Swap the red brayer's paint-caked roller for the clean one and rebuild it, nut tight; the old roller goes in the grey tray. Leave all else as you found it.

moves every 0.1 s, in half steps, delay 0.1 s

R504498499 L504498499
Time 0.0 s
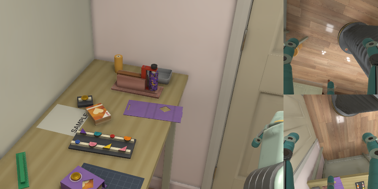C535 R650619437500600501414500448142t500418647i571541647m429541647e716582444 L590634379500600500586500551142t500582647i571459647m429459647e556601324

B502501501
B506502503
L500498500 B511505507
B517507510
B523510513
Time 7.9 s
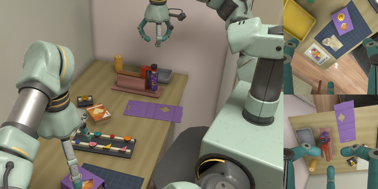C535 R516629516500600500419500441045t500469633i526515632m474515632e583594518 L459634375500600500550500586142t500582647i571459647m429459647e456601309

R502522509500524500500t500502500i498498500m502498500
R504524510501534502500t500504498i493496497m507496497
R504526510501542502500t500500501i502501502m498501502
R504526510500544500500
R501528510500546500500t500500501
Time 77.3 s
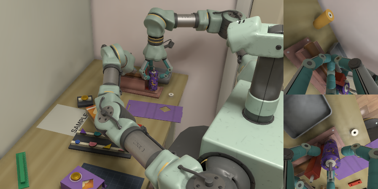C535 R516671525500600500522500402046t500469633i527516634m473516633e587614525 L491664532521559578515419557000t500508647i506497647m494497647e486644417

Ri495497500m505497500 L502514496e511514504
L502514496i495504497m505504497e512516505
R500496497t500506500i495497500m504497500 L502516496
Ri498499500m500500499 L502514496
Ri500500499 L502512496
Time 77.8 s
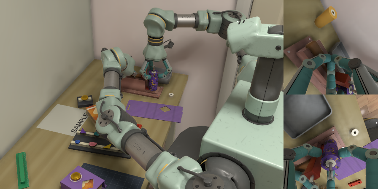C535 R516671525500600500522500402036t500473632i522512633m478513633e587614525 L492667532521559578515419557000t500508647i506497647m494497647e486647417

Rt500500499i496498498m504498498 L502510496i495503497
R500498497t500503497i491495494m510494495 Lm505502497
Rt500505496i489493493m512493494 Li495501497
Ri490494494m510495495 L502506496
hold
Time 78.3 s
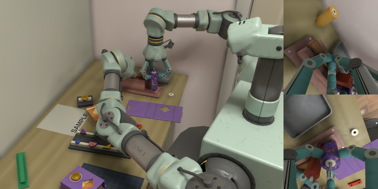C535 R516671525500600500522500402033t500475632i521512632m479512632e587614525 L492668532521558578515419556000t500510647i507500647m494500647e487648417

Ri490495495m510495495
Ri489495495 Lm505500498
Lt500495498
Rt500506497i489494494 Li495500498
R499494498m511494494 Lm504500498
hold
Rt500507497i488494493m512494494 Lt500496498
Rt500508496i486493492m513493493 Lm504499498
Lt500496497
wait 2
Li496499498
hold
R500488497
R500484497
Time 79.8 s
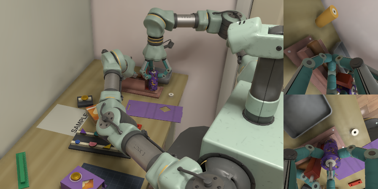C535 R516671525500600500522500402032t500476632i521512632m480512632e587614525 L492668532521558578515419556000t500510646i507500646m494499646e486648417

R499480498 Lt500496498
R500482497
R502484499 Lt500496498
Lm503498499
Lt500496498
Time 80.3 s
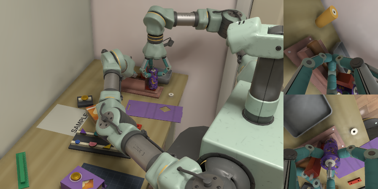C535 R516669525500600500522500402032t500475632i520511632m479512633e586613525 L491668532521558579515419556000t500511646i507500646m494500645e486648417

Lm503497499
R500494497
L503508495
L503512495t500497498
L503514495
L502514496
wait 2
Lm503495500
hold
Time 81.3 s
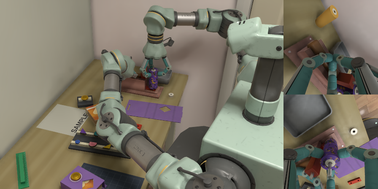C535 R516669525500600500522500402032t500475632i520511632m479512633e586613525 L491669532521558579515419556001t500512646i507501645m494501645e486648417

R502492499
R502488499
R502486499t500508495i488494493 Li496497499
R500484497 Lt500497498m502495500
R500486497
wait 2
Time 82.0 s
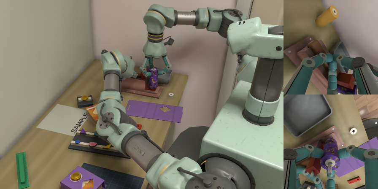C535 R516667525500600500522500402032t500475632i520512633m479512633e586613524 L491669532521558579515419556001t500512646i507501645m493501644e487648417

R502488499
hold
Lm502494500
Lt500497499
hold
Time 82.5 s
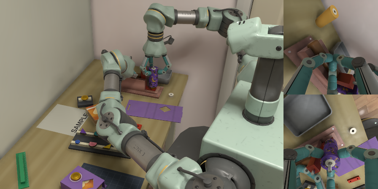C535 R516666525500600500522500402032t500475632i520512633m479512633e586612524 L491669532521558579515419556001t500512646i507501645m493501644e487648417

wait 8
L503514495
L503518495
hold
hold
L502516496
Li496495500
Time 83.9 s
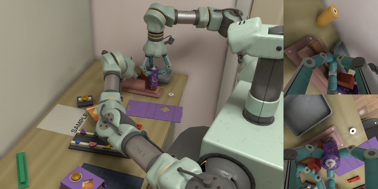C535 R516666525500600500522500402032t500476632i520512633m479512633e586612524 L492669532521558579515418556002t500513646i507502644m493502644e486649417

hold
Li497495500
hold
Lt500497499
R499492498
R499488498
R499486498
R500484497
hold
Lt500497498i497494500
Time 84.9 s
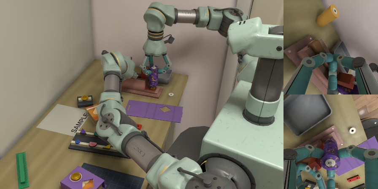C535 R516665525500600500522500402032t500476632i520512633m479512633e586612524 L492669532521558579515418556002t500513646i507502644m493502643e486649417

hold
hold
hold
hold
hold
hold
Lt500498499
hold
hold
Lt500497499
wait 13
Rm512492492
hold
hold
R499486498
R499474498
R499454498
R500438497
